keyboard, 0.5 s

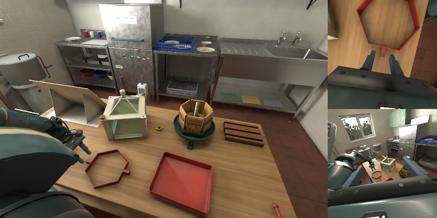R 312 38 57, -70 7 71, 71 -5 70, 110. L -384 600 393, 40 91 -10, -26 1 -97, 40. Base. Head 30 38. Camera 650, 0 61 79, 100 0 0

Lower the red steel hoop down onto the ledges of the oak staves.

L> d2 f12 s3 x8
